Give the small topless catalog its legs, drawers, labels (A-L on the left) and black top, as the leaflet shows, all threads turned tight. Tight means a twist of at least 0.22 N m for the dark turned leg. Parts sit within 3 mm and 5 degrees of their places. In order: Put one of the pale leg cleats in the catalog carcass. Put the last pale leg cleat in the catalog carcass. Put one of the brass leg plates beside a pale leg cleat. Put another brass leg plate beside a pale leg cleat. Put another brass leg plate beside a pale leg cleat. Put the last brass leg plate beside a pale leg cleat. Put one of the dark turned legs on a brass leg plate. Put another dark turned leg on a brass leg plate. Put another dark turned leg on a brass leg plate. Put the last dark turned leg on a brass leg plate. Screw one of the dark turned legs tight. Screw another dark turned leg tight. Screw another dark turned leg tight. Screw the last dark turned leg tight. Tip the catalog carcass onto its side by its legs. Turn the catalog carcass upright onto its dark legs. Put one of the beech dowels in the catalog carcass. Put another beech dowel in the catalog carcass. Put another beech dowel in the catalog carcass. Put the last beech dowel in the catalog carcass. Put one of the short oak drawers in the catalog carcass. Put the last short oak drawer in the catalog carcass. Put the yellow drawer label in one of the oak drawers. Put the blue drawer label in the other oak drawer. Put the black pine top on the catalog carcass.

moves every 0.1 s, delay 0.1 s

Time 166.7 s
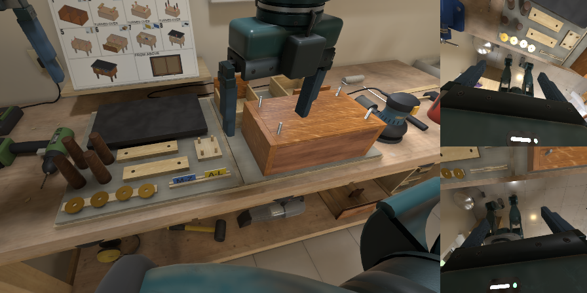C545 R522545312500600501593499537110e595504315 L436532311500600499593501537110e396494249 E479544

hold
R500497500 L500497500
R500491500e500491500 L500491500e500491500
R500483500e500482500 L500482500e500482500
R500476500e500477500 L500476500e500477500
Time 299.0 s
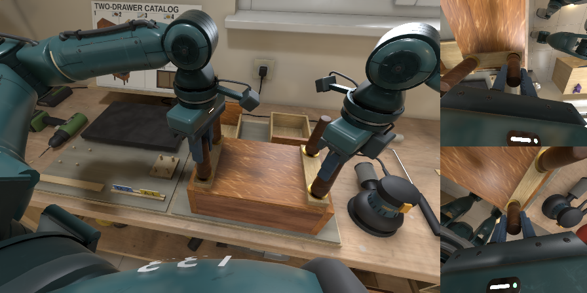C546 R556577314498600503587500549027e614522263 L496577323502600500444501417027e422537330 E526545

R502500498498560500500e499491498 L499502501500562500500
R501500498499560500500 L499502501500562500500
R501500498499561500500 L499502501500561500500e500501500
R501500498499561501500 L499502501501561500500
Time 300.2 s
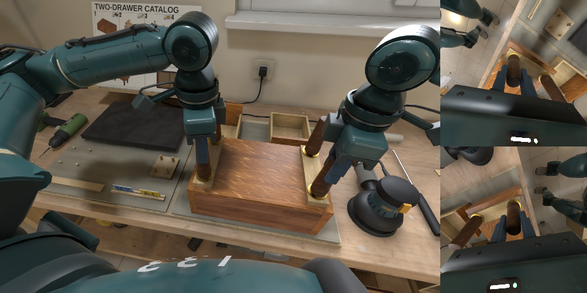C545 R557578314498600503469502405027e611511261 L496578323501600500485500599027e422541331 E526545

hold
hold
R500501500499489500512 L500502501500489500512
R500501500499476500500 L500503501500476500500e497496499
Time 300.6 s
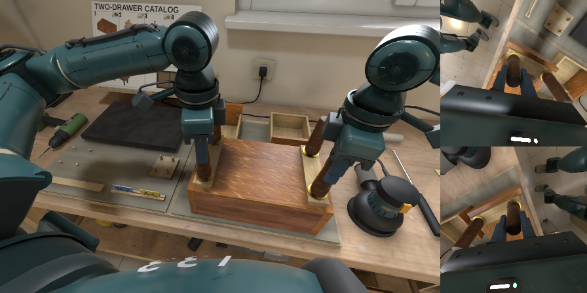C546 R557578313499600503462502407027e611511261 L496578323501600500493500600027e422541331 E526545

R500502500499460500500 L500503500500460500500
R500502500500447500500 L500501500500447500500
R500502500500441500500e502511500 L499502500500441500500
R500501500500440500500 L500501500500439500500e500497500
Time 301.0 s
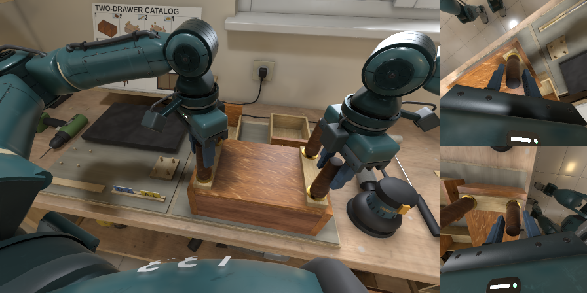C546 R557580313499600502526502403039e612515262 L496580323501600499434501575039e422541330 E526545

R499501500500440500500 L500501500500439501500
R500501500500440500500e503508501 L500500500500439501500
R500503500500440500500 L500502500500440500500
R500502500500440500500 L500502500500440500500
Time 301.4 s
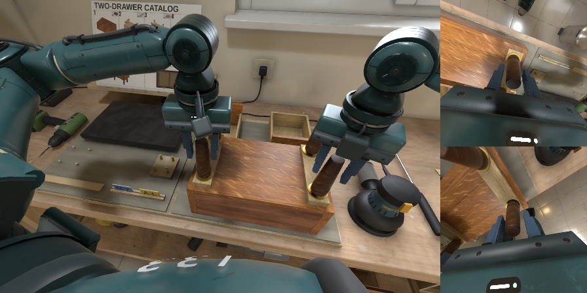C546 R557579313499600502591502458039e613518262 L495579323501600500400501496039e422539330 E526545

R500502500500440500500e502508501 L500502500500439500500
R500502501500440500500 L500502500500439501500
R500502500500439500500 L500502500500440501500
R500502500500439500500e501507501 L500502500500440500500
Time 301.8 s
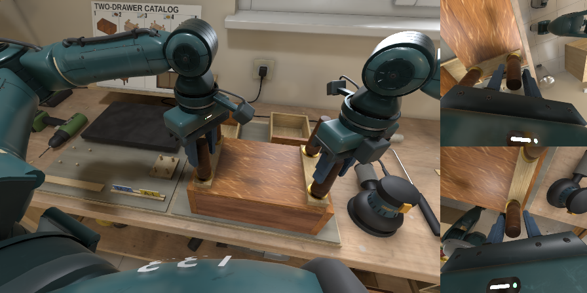C546 R557580313498600502590501544039e614521263 L495580323501600500440500420039e421538330 E526545

R500502500501440500500 L500501500501439500500
R500501500501440500500e501505500 L500501500500439500500e499495500
R500502500500440500500 L500502500500440500500
R500502500500440500500 L500502500500439500500
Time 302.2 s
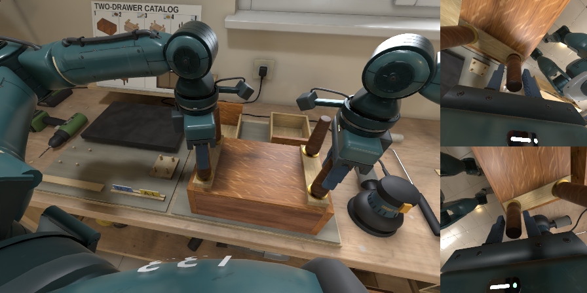C546 R557580313498600502534498594039e615525263 L496581323501600500513500401039e421538330 E526545

R500502500500440500500e500505501 L500502500500439501500
R500502500500440500500 L500502500500440501500
R500502500501440500500 L500501500500440500500
R500502500501440500500e501504500 L500501500500439500500e498496499
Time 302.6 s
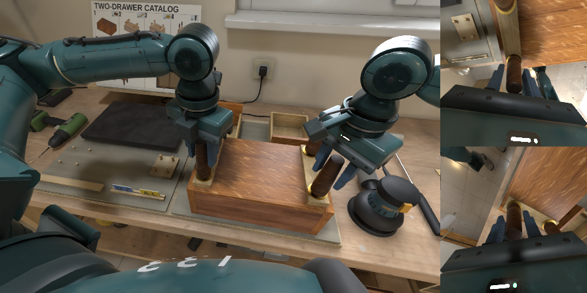C546 R557581313498600501440498580039e615527264 L496581323500600500590500457039e421537330 E526545

R500501500501440500500 L500502500500439500500
R499502500500440500500 L500502500500439500500
R500502500500440500500e500505501 L500502500500440500500
R500501500500441500500 L500501500500441500500
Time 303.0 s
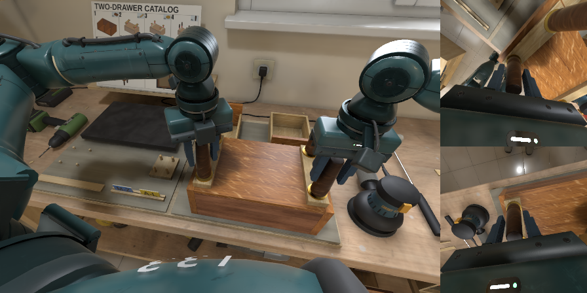C546 R556582313498600501400498504039e615530264 L495582323501600499590500544039e421537330 E526545

R500501500501449500500 L500501500501449500500
R500502500501461500500 L500501500500461500500
R500501500500478500500e501499499 L500501500500478500500
R500500500
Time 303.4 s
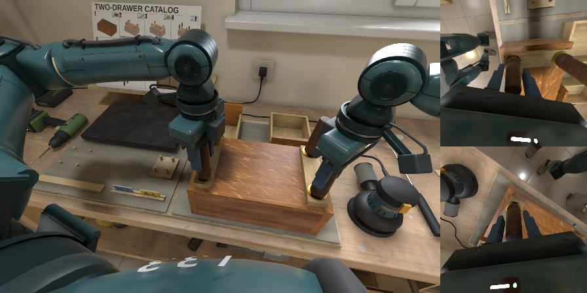C546 R557583313498600502419500442039e615532264 L495583323501600499544500590039e420537330 E526545

R500500500500499500500 L500500499500499500500
R500500500
R500500500500502500461 L500500500500502500461
R500500500500511500500 L500500500500511500500
R500500500500523500500 L500500500500523500500
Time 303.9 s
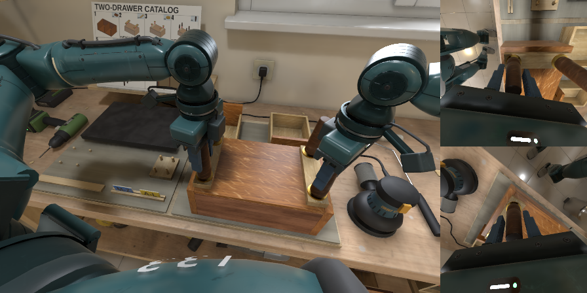C546 R557583313498600502420499440039e615532264 L495583323501600500542500591036e420537330 E526545

R500500500500540500500 L500500500500540500500e501499500
R500500500500553500500e499495500 L500500500500553500500
R500500500499559500500 L500500500500559500500
R500500500499560500500 L500500500500561500500
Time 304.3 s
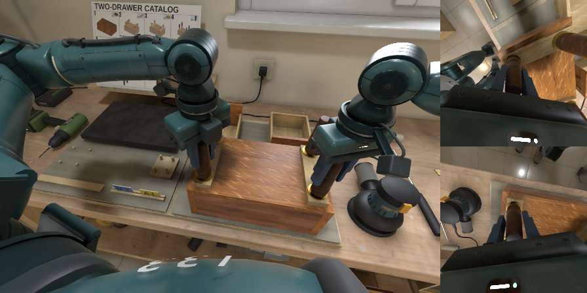C546 R556583313498600502401498489032e615530264 L496583323501600500582499557029e421536330 E526545

R501500500500561500500e500495499 L499500500500561500500
R501500500500561500500 L499500500500561500500e500501500
R501500500500561500500 L499500500500561500500
R501500500499561500500 L499500500500560500500
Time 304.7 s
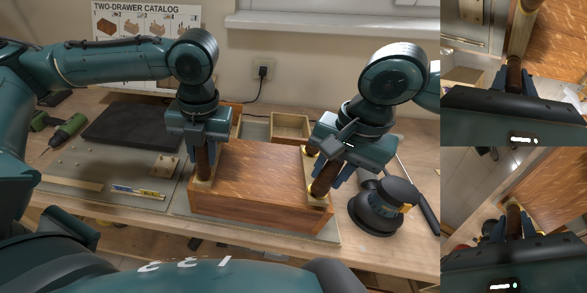C546 R556583313498600502429497570030e615528264 L496583323501600500596499472029e421538330 E526545

R501500500499561499500 L499500500499560500500e499501500
R501500500499561499500 L498500500499561500500
R501500499499561499500e499492499 L498500500500561500500
R501500499499561500500 L498500500500560500500
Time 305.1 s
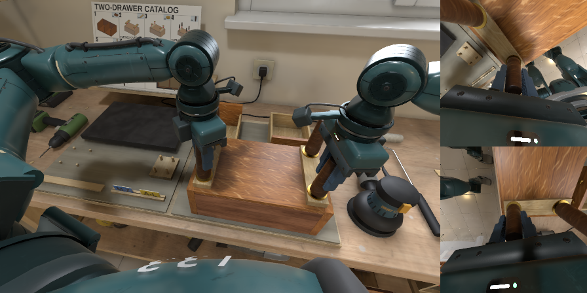C546 R556583314498600503510498599030e615528264 L496583323501600500539500408029e421538330 E526545

R501500499499560500500 L498500501500560500500e499498500
R501500499499560500500 L498500501500561501500
R501500499498561500500e499492499 L498500501500561501500
R501500499498561501500 L498500501500560500500
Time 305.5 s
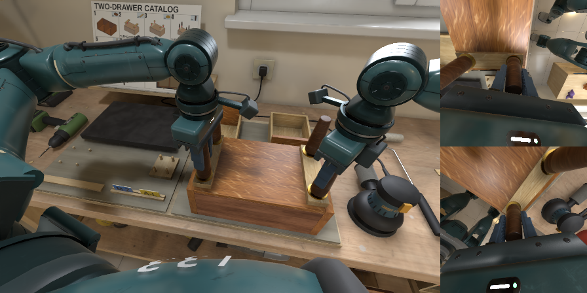C546 R556583314499600503583499556030e614525264 L496583323502600500453501412029e421538330 E526545

R501500499499561501500 L498500501500560500500
R501500499499561501500 L498500501501560500500
R501500499499561501500e500492498 L499500502501561500500e500500500
R501500499500561500500 L499500502501561500500
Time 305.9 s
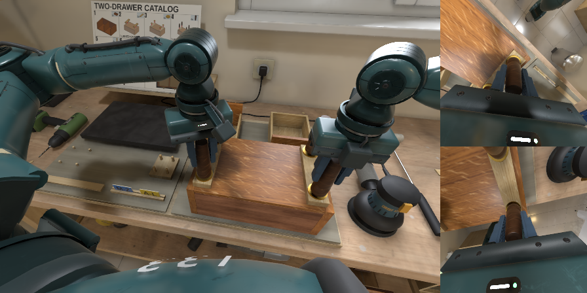C546 R556583314499600502595502470030e614522264 L496583322501600499402501480029e421540330 E526545

R501500499500560500500 L499500502500560500500
R500500499499560500500e499492498 L499500502500560500500
R500500499499561500500 L499500501500561499500
R500500499500559500500 L500500501500559499500e500499500
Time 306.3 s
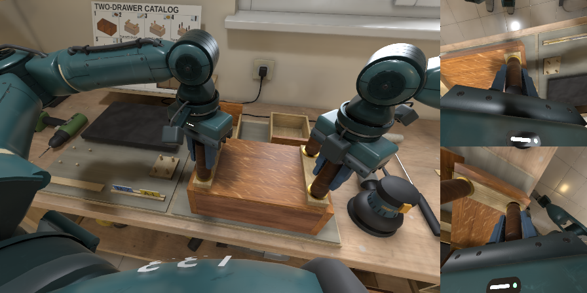C546 R556583314498600502538502407030e613519263 L495583323500600499423501564029e421541330 E526545

R500500499499551500500e498492499 L500500501500550499500
R501500499499540500500 L500500501500539499500
R500500499499523500500 L500500501500523500500
hold
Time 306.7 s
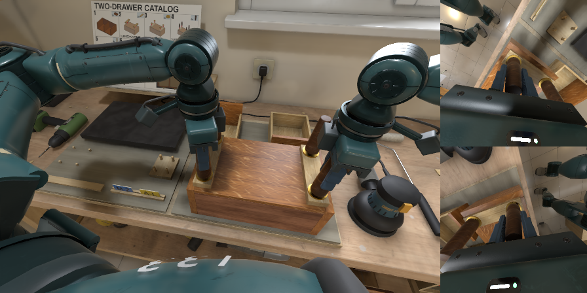C546 R556583313498600502465501406030e612516263 L495583323501600500486501599029e421540330 E526545

L500500501500501500500
hold
R500500499500498500510 L500500501500498500510
R500500499500489500509 L500500501500488500500
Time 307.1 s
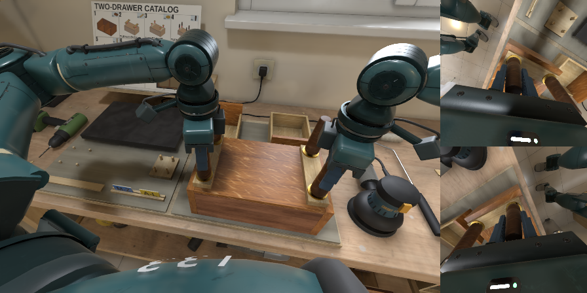C546 R556583314498600502458501409030e612515263 L495583323501600500494500600029e421540330 E526545

R500500500499476500500 L500500500500476500500
R500500500499460500500 L500500500500460500500
R500500500500447500500e502505500 L500500500500447500500
R500500500501441500500 L500500500500441500500
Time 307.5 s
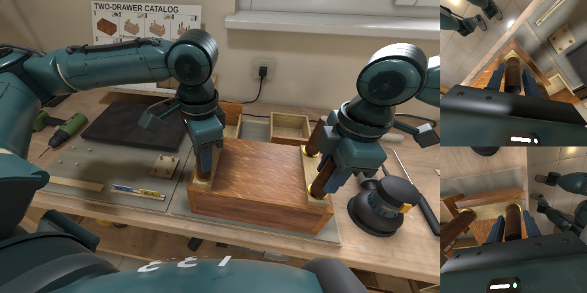C546 R556583313498600501501501400039e613517263 L495583323501600499452501587039e421540330 E526545

R500500500501439500500 L500500499500440500500
R500501500500439500500 L500500500500439500500
R500500500500439500500e501506501 L501500500500439501500
R500500501500440500500 L500500500500439501500
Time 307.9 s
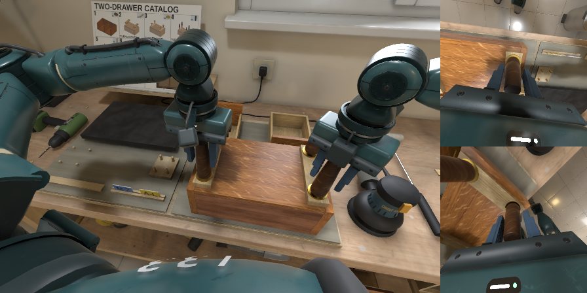C546 R556583313498600502578503437039e614521263 L495583323501600499402501518039e421540330 E526545

R500500501500440500500 L500500500500440500500e500495500
R500500500500439500500e501507501 L500500500501440500500
R500500500500439500500 L500500500500439501500
R500500500501440500500e501503500 L500500500500439500500
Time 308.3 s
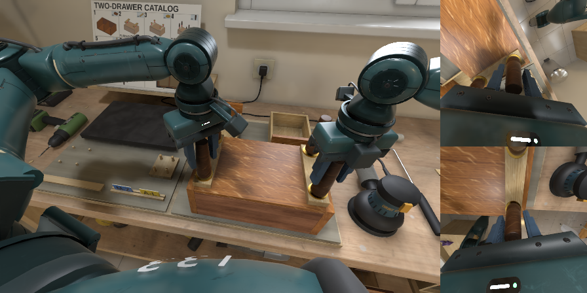C546 R557583313498600502599502510039e614523263 L495583323501600500417501444039e421538330 E526545

R500501500501440500500 L500501500500440500500
R500500500500439500500 L500500500500440500500
R500500500500439500500e500504501 L500499500500439500500
R500500500501439500500 L500500500500439500500
